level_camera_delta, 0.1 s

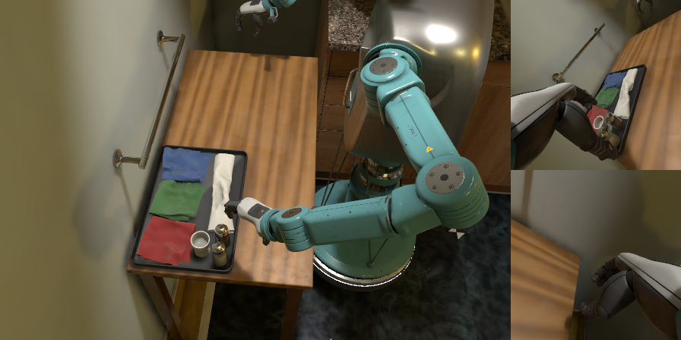R -27 985 1331, -13 99 6, -88 -14 45, 45, tips 15 16 124, 21 77 125, 4 77 125. L -13 925 517, -13 98 12, 73 18 -66, 87, tips 15 4 124, 21 -98 125, 4 -98 125. Base. Camera 1107, 0 81 59, 100 0 0

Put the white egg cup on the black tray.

R500500500500500500499t500500500i500499500m500499500 L527500494502485504502t501500500i500500500m500499500 B500500500
